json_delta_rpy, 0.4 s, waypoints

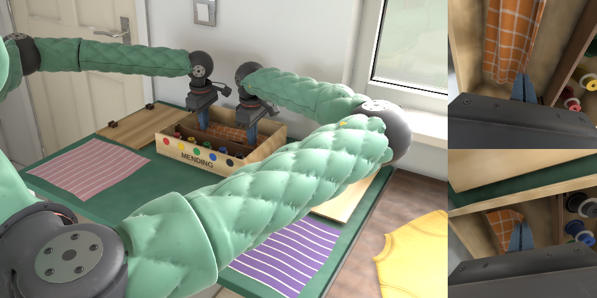R 874 -43 45, 10 -1 -100, -100 0 -10, 2. L 876 136 45, 10 0 -99, -99 0 -10, 2. Base. Camera -142 -595 671, 73 47 -50, 54 -84 0

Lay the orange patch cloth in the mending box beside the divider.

{"right": {"position": {"x": -22.0, "y": -0.5, "z": -6.9}, "rotation": {"roll": 0.0, "pitch": 3.7, "yaw": -0.2}, "grip": 0.01}, "left": {"position": {"x": -22.0, "y": 0.5, "z": -7.2}, "rotation": {"roll": 0.2, "pitch": 3.8, "yaw": 0.0}}, "base": {"forward": 0.1, "left": -0.1, "turn_left": 0.0}}
